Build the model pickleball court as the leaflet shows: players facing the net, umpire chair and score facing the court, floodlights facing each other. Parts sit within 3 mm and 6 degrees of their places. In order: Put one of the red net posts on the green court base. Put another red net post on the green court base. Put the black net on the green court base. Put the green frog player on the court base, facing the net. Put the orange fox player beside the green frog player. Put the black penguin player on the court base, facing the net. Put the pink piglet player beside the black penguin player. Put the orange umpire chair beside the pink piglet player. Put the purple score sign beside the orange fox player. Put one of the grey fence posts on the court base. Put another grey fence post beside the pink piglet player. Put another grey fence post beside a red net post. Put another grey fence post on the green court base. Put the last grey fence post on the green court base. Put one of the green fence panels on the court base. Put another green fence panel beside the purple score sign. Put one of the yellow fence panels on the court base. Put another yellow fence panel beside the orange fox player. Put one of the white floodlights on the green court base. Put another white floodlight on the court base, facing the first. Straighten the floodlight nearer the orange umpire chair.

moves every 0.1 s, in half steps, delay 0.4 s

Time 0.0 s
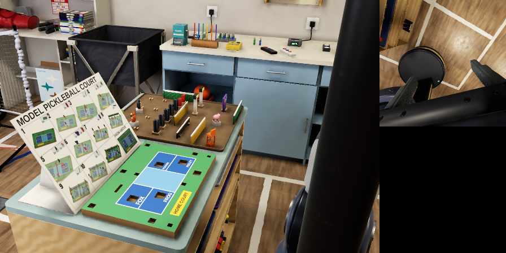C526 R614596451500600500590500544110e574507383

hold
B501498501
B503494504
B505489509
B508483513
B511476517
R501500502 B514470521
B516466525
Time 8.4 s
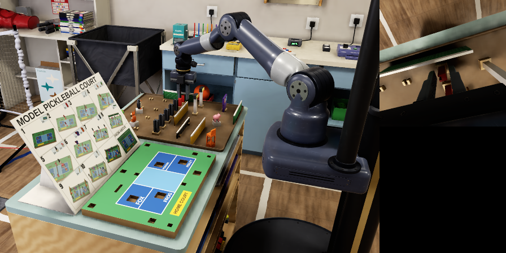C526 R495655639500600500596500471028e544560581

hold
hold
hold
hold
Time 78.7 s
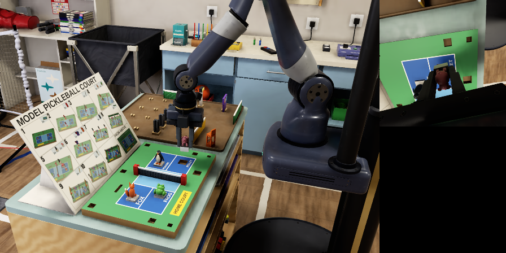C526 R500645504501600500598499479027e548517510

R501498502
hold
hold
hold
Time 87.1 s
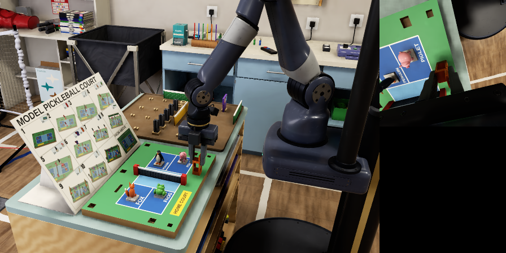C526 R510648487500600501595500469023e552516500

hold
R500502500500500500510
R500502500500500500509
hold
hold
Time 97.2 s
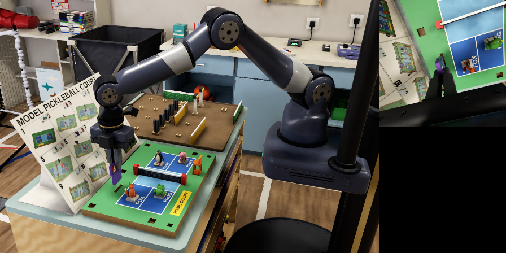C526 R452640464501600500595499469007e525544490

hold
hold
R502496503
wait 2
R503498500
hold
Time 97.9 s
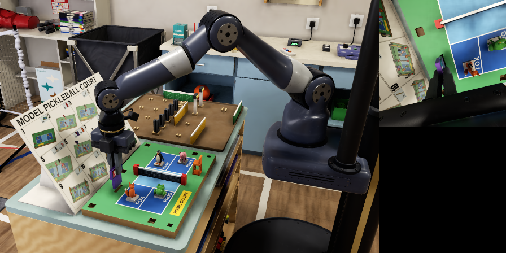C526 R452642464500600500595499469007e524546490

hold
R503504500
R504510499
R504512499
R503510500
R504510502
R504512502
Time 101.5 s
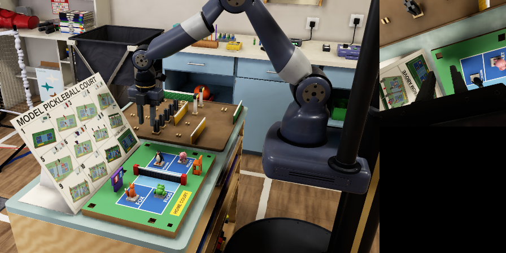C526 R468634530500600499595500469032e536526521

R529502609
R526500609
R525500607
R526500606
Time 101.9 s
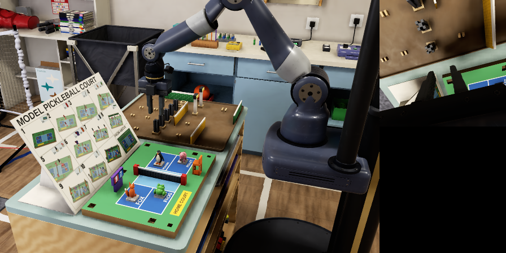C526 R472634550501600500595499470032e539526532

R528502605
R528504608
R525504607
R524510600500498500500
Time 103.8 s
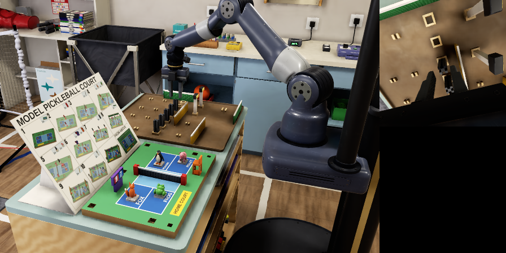C526 R488643615500600500596499471032e542542566

R502528496
R502534496
R502530499
R501522502
R500512500
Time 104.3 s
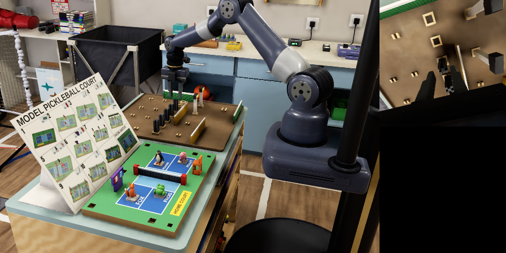C526 R487644614500600500596500471032e542543566

R502504499
hold
hold
R502498499500500500468
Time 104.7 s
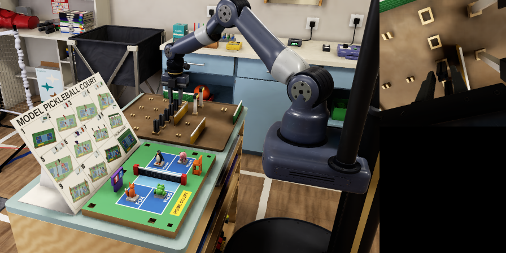C526 R487651614501600499596499471032e540546567

hold
hold
hold
hold
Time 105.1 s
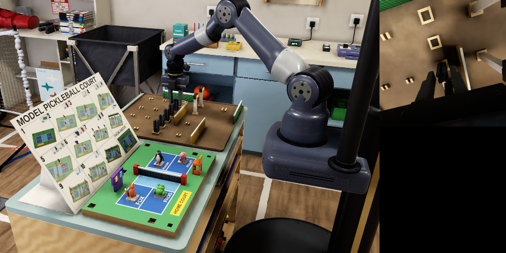C526 R487652614501600500596499471032e540546567

hold
hold
hold
R502472499
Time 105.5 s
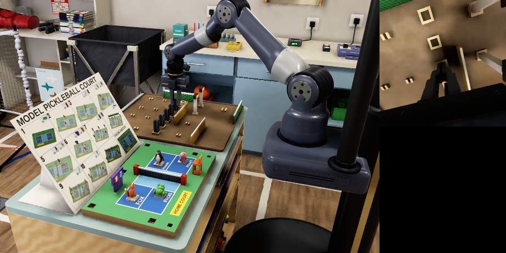C526 R487652614501600499596499471017e540546567

R502442499
R501416494
R497410482
R490420455
R484442427500502500500
R479464408
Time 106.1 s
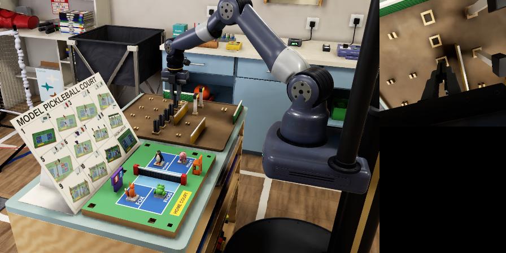C526 R487644614500600500596499471017e542543566

R477480399
R476494397
R476500397
R476504397
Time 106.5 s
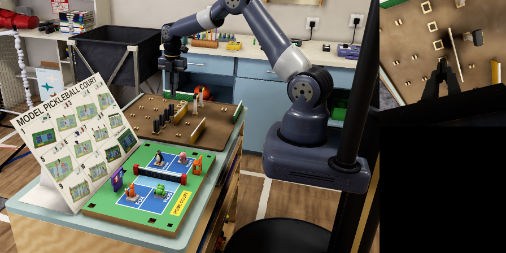C526 R484629603500600500595500470017e545533558

R476504397
R477506399
R477506399
R476506400498502501500
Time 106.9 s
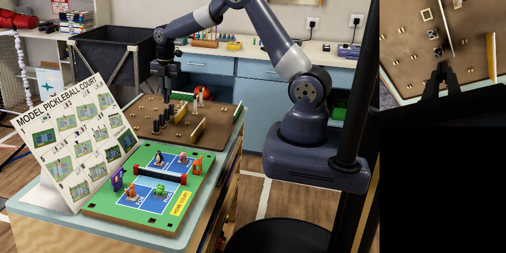C526 R479628580501600500595499470017e544527546

R476508400
R477516402
R476526404
R482540421
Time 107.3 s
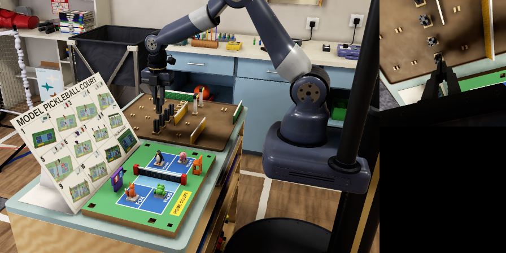C526 R474629561501600500595499470017e541525536

R485550438
R492550461
R497540482
R501524494
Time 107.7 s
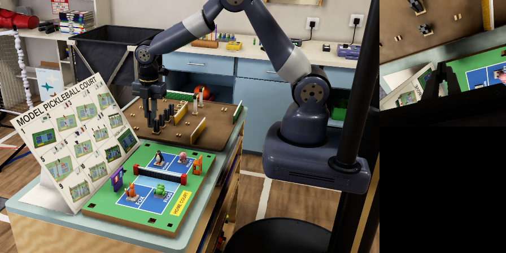C526 R468634537501600500595499469017e537526527

R502508499
hold
hold
hold
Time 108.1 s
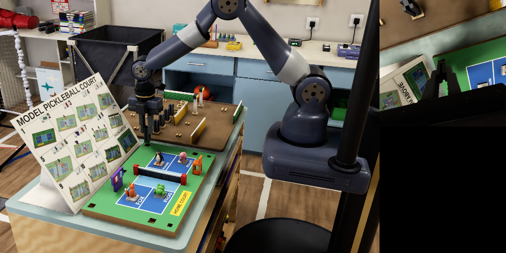C526 R466644530501600500595499469017e531531523

hold
R502498503
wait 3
R501504502
R500510503
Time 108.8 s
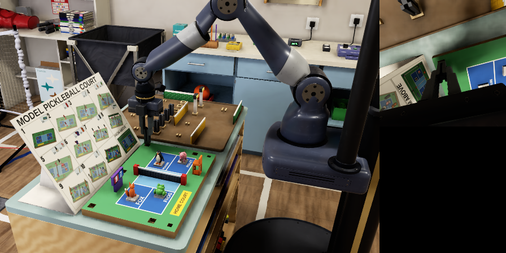C526 R466645530500600499595499469017e531532523

R501510502
R500510500
R502510499
R502514499
R503520500
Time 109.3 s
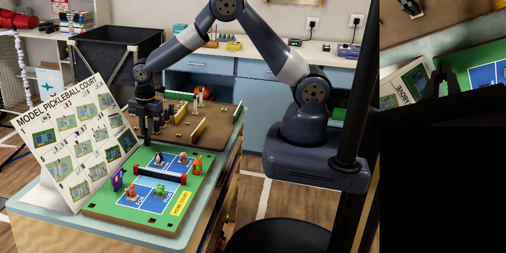C526 R466646530500600499595499469017e530532523

R503524500
hold
hold
R501502502500500500510
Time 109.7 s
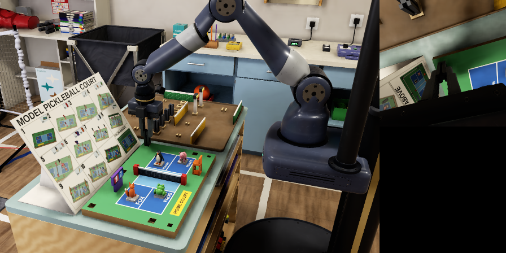C526 R466647530500600500595500469017e530533523

R501502502500500500509
hold
hold
R503494500
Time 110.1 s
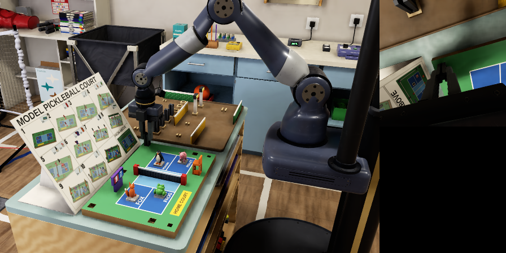C526 R466650530500600499595500469017e529534523

R503472500
R504450505
R509440528
R516444556500500500506
R521458580
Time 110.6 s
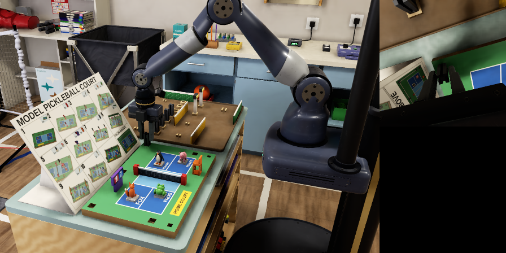C526 R466650530500600499595500469026e529534523

R524478590
R528490598
R526494599
R526496599
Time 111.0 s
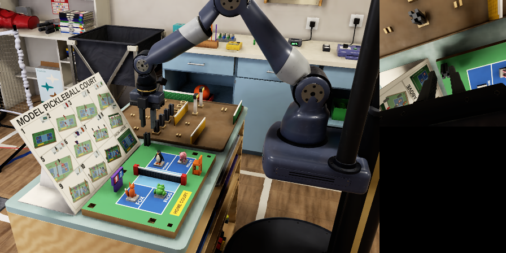C526 R467639536500600499595500469031e534529526

R526498596
R526498599502498499500
R524500600
R525504597
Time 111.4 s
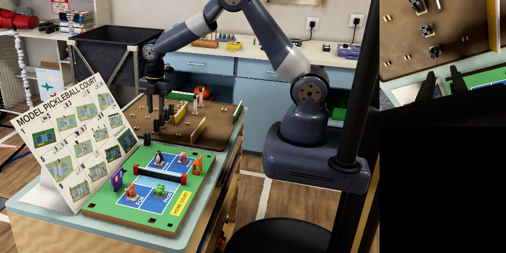C526 R473636557500600499595500469032e538527535

R525508597
R525514587
R522520577
R513528553
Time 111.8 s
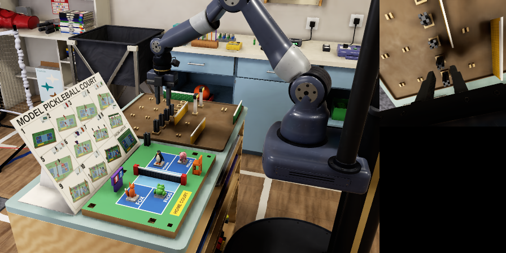C526 R478636578501600499595499470032e540530546

R508530529
R504518512
hold
hold
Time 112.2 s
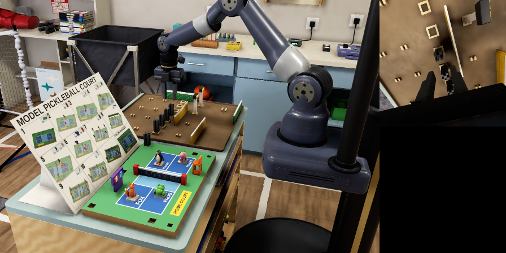C526 R483639597501600499595499470032e541535556

hold
hold
hold
R500498497
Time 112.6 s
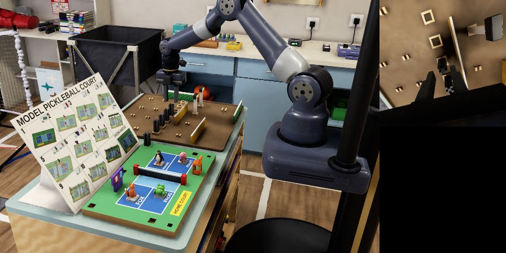C526 R483643601501600499595499470032e540538559

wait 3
R502514499
R502528499
R502536499
R503532500
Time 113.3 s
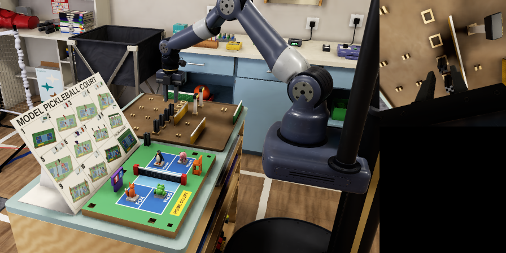C526 R483643601501600500595499470032e540538559

R503524500
R502512499
R502504499
hold
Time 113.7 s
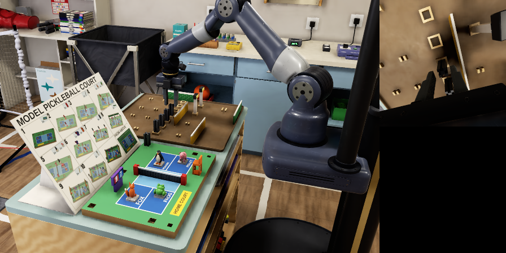C526 R483648601501600499595499470032e539541560

R502498499501500502468
R502498499
R502498499500500500500
hold
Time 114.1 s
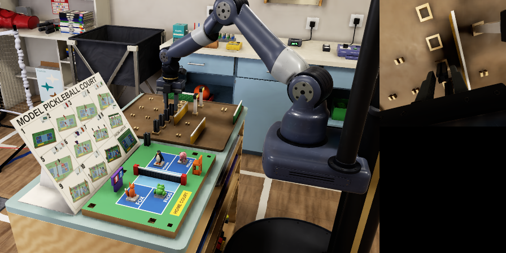C526 R483652601501600499595499470032e538542561

hold
hold
R503472500
R503444500
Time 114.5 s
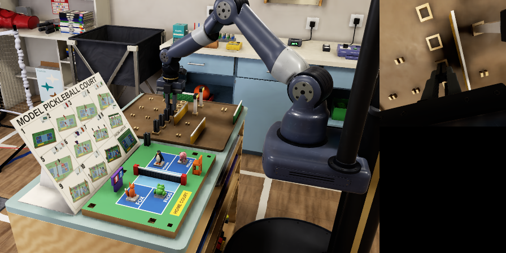C526 R483652601500600500595500470017e538542561

R502418499
R502410493
R512422463
R523448429
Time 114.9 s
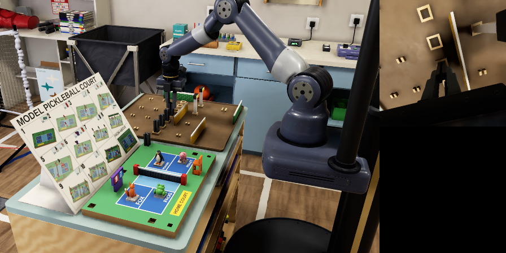C526 R483648601500600500595500470017e538541560

R529476410
R531492403
R532504397
R531508400
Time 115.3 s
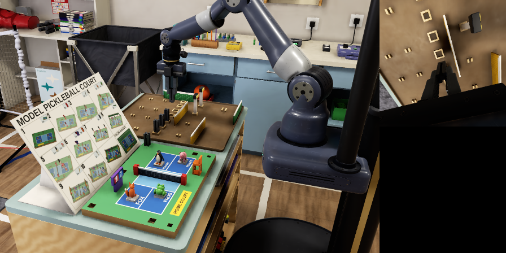C526 R484633598500600500595500470017e544531555

R533510399
R531508403500502500500
R530510401
R531510400
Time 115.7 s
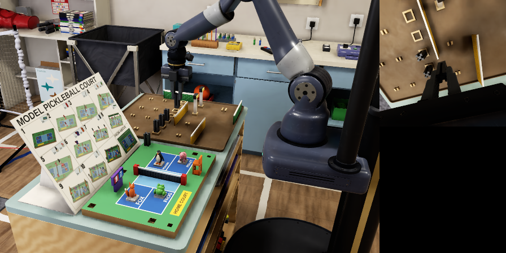C526 R491631574500600500595500470017e550521543

R531510403
R529510404
R529514404
R529518404
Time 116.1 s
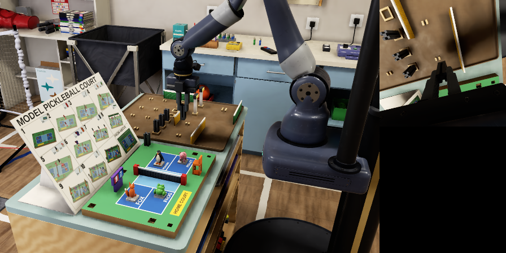C526 R497633555500600501595500469017e554515532

R527524411
R524530423
R518534448
R510532470
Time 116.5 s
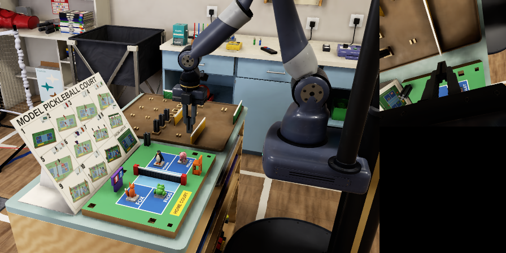C526 R504636531500600501595500469017e557512523

R505520486
hold
R501500502498500501500
hold
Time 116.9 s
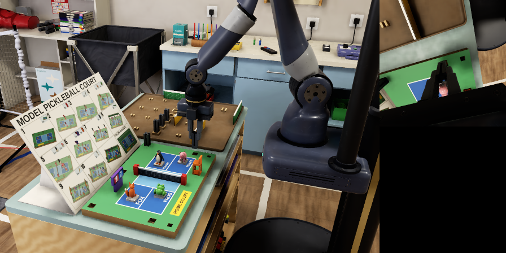C526 R509643517501600501595500469017e555513516

hold
hold
hold
hold
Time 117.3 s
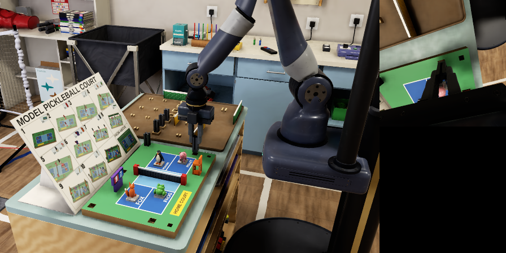C526 R509645516500600500595500469017e553514515

R500500503
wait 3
R501504502
R500512500
R500514500
R500510500
R501510502
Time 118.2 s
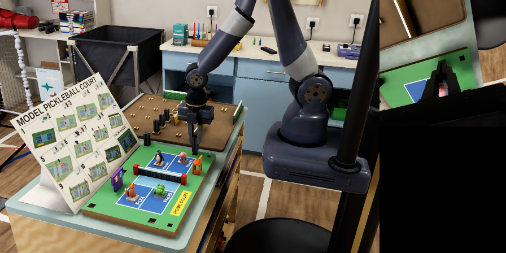C526 R509645516500600500595500469017e553514516

R501512502
R501514502
R501512502
hold
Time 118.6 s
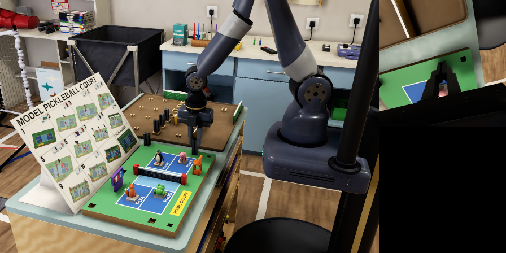C526 R508647516500600500595500469017e551515516

hold
R501502502500500500510
R501502502500500500509
hold
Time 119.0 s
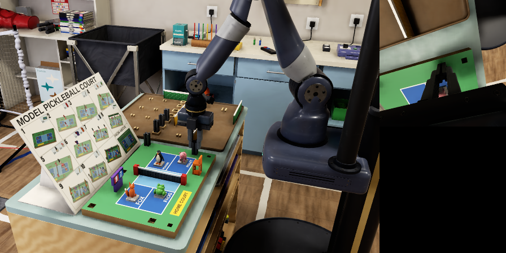C526 R508650516500600500595500469017e548516516

hold
R501494502
R501472502
R499448506
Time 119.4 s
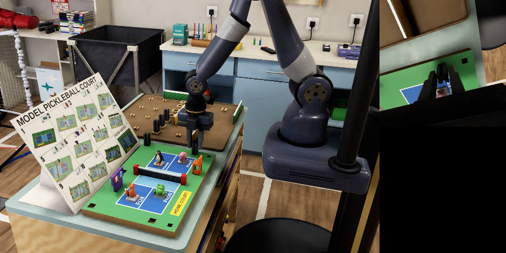C526 R508650516500600500595500469026e548517516

R490440530
R478444560500500500506
R468462583
R465480593
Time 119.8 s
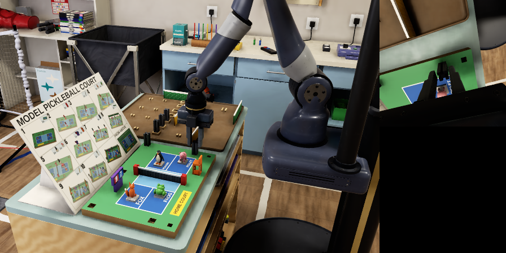C526 R508646516500600500595500469026e550515516

R464492597
R462496598
R462500598
R462500598502498499500
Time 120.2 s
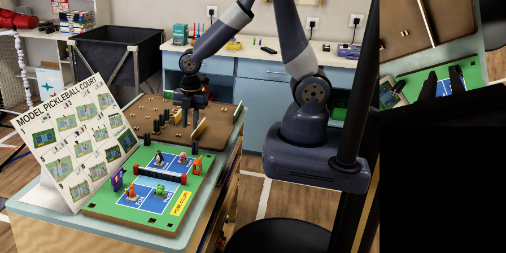C526 R503636530500600499595500469026e557512521

R460500599
R460502599
R462504598501498502500
R462506595
